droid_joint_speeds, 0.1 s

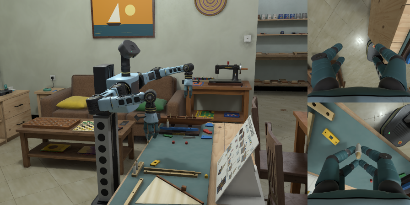R joints 103 105 -93 114 90 -100 -115, 332 -492 119, 0 -2 -100, -56 83 -2, 8, tips 19 -13 130, 19 11 131, -19 6 128, -19 -6 129. L joints 99 77 -85 102 -85 102 -64, 440 394 161, 0 0 -100, 1 -100 0, 74, tips 19 45 131, 19 -45 131, -19 -45 131, -19 45 131. Torso joints 610. Base. Camera 694 -2080 687, -21 95 -23, 98 21 -2

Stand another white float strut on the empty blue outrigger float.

[-0.06, -0.45, 0.14, 0.56, 0.23, -0.01, 1.45, 1.00, 0.000, 0.000, 0.000, 0.000, 0.000, 0.000, 0.000, 0.000, 0.000, 0.000, 0.000, 0.000, 0.00, 0.00, 0.00, 0.00, 0.00, 0.00, 0.00, 0.33, 0.000, 0.000, 0.000, 0.000, 0.000, 0.000, 0.000, 0.000, 0.000, 0.000, 0.000, 0.000, 0.000, 0.000, 0.000, 0.00]
